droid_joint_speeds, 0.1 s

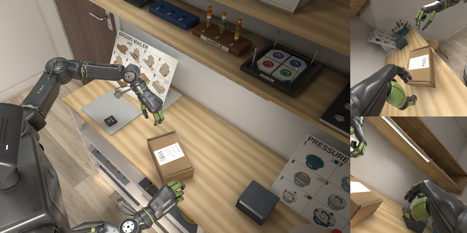R joints 48 55 -82 133 141 63 -86, 474 -112 942, 78 22 -59, 57 15 81, 19, tips 15 30 125, 23 64 125, 6 64 125, -10 40 66, -22 39 59. L joints 97 57 -97 91 114 -58 -35, 519 230 958, -1 0 -100, -45 89 0, 42, tips 15 -18 124, 24 -75 125, 6 -76 125, -10 -40 66, -21 -39 59. Torso joints 375. Base. Camera 261 -517 1876, 29 59 -75, 89 -45 0

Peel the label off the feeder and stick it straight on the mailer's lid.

[0.00, 0.00, 0.00, 0.00, 0.00, 0.00, 0.00, 0.80, 0.000, 0.000, 0.000, 0.000, 0.000, 0.000, 0.000, 0.000, 0.000, 0.000, 0.000, 0.000, 0.000, 0.000, 0.000, 0.04, 0.14, 0.01, 0.01, -0.08, 0.00, 0.18, 0.48, 0.000, 0.000, 0.000, 0.000, -0.009, 0.000, 0.000, -0.013, 0.000, 0.000, 0.000, 0.000, 0.000, 0.000, 0.000, 0.000, 0.000, 0.000, 0.00]
